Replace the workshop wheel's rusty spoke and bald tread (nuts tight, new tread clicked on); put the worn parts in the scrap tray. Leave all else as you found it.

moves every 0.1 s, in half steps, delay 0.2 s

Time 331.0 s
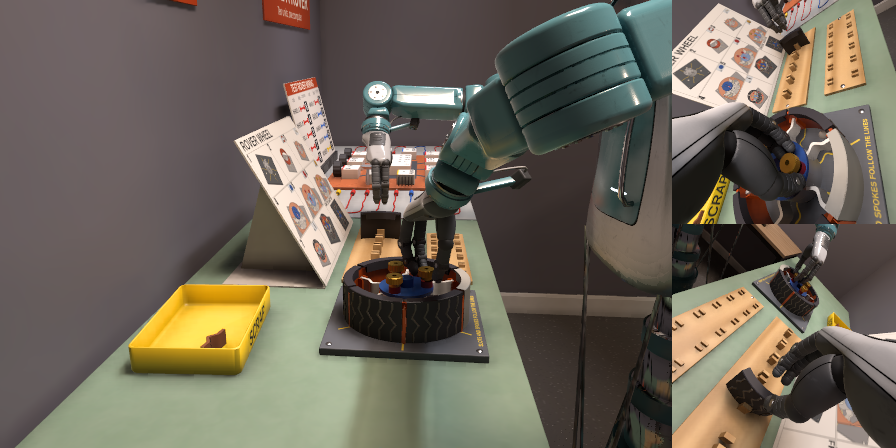C516 R523574561500600500486500401024t515527625i524566625m507566625e592525575 L533578457501600499558499418028t515475625i524432626m507432626e546506367

L499500503501386502500m500499500e495562588
L501500502499386503500
L501500502498404501500
L503502501498446501500
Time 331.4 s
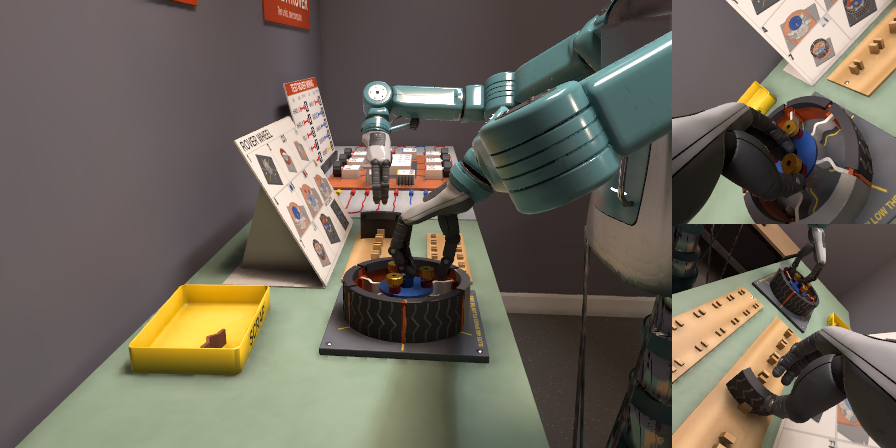C516 R523574561500600500487500401024t515527625i524566625m507566625e592525575 L533577457500600500599500486028t515475625i524432626m506432626e547521378

L502502499498482501500
hold
hold
Lt500498500i500503500m500502500
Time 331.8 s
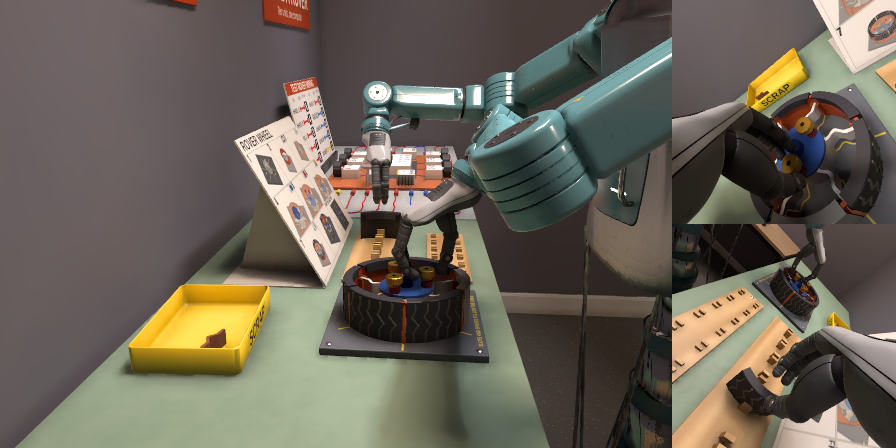C516 R523574561500600500487500401024t515527625i524566625m507566625e592525575 L533577457500600500598500520028t515475625i524432626m506432625e548528390

L501500502500504500500t500494500i500506500m500505500
L500500500500506500500i500506500m500505500
L500500500500514500500t500495500i500506500m500506500e494486489
L500500500499550498500t500499499i500502499m500501499
L500500500499588498500t500493498i499504498m500503498
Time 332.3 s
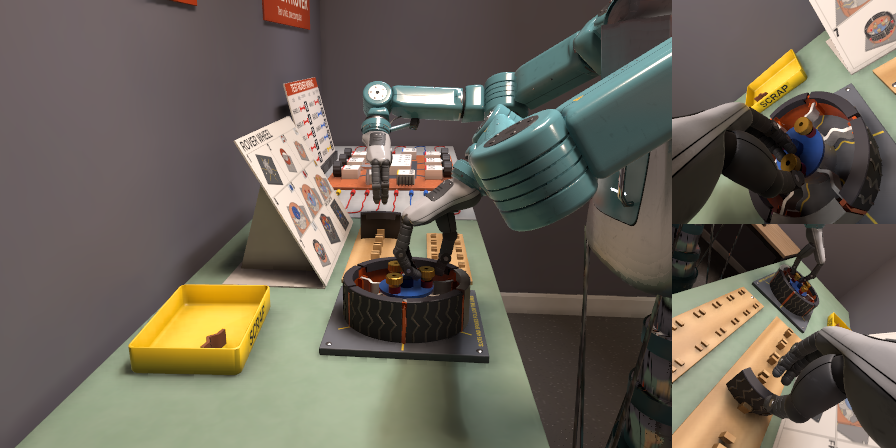C516 R523574561500600500486500401024t515527625i524566625m507566625e592525575 L533577457500600500598500518020t515471625i524436626m506435626e548528389

L499502498500608500500t501487496i499506498m500505497e498442408
L502500499500614500500t501483495i499508498m500507498
L500500500500614500500t501484495e503430430
L500500500501612497500
